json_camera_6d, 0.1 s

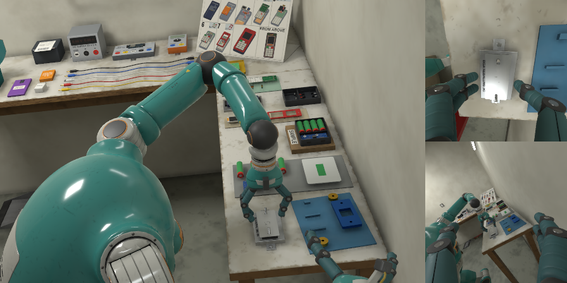R 242 192 1008, 8 -47 88, 94 33 9, 126, tips 0 -75 146, 12 74 147, -12 74 147. L 138 184 1482, 8 85 51, 100 -8 -2, 61, tips 0 40 145, 12 -39 147, -12 -39 146. Base. Camera 995, -11 -85 -52
{"right": {"position": [0.242, 0.192, 1.008], "rotation": [0.327, -0.822, -0.467, 0.942, 0.325, 0.086], "gripper": 0.126, "thumb": [0.000, -0.075, 0.146], "index": [0.012, 0.074, 0.147], "middle": [-0.012, 0.074, 0.147]}, "left": {"position": [0.138, 0.184, 1.482], "rotation": [-0.025, -0.513, 0.858, 0.996, -0.084, -0.021], "gripper": 0.061, "thumb": [0.000, 0.040, 0.145], "index": [0.012, -0.039, 0.147], "middle": [-0.012, -0.039, 0.146]}, "base": [0.000, 0.000, 0.000]}

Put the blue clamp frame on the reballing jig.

{"right": {"position": [0.242, 0.192, 1.008], "rotation": [0.327, -0.822, -0.467, 0.942, 0.325, 0.086], "gripper": 0.126, "thumb": [0.000, -0.075, 0.146], "index": [0.012, 0.074, 0.147], "middle": [-0.012, 0.074, 0.147]}, "left": {"position": [0.140, 0.173, 1.475], "rotation": [-0.025, -0.513, 0.858, 0.996, -0.084, -0.021], "gripper": 0.063, "thumb": [0.000, 0.039, 0.145], "index": [0.012, -0.039, 0.147], "middle": [-0.012, -0.039, 0.147]}, "base": [0.000, 0.000, 0.000]}
